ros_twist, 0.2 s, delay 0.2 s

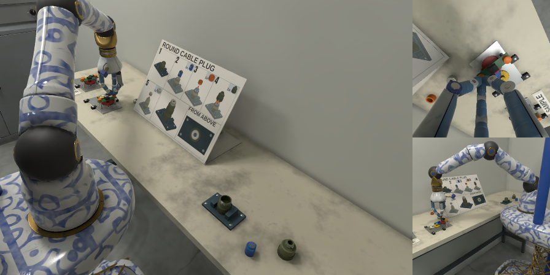R 425 452 67, 1 -1 -100, -33 94 -1, 0, tips 0 -6 147, 6 4 147, -6 4 147. Base. Camera -25 -487 612, 59 54 -60, 72 -69 9

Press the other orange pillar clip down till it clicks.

twist: {linear: {x: 0.004, y: 0.000, z: -0.023}, angular: {x: 0.00, y: 0.00, z: 0.00}}
gripper: {position: 0.000}
thumb: {thumb_x: 0.000, thumb_y: 0.021, thumb_z: -0.011}
index: {index_x: -0.025, index_y: -0.016, index_z: -0.015}
middle: {middle_x: 0.022, middle_y: -0.015, middle_z: -0.015}
cmd_vel: {linear: {x: 0.000, y: 0.000}, angular: {z: 0.00}}
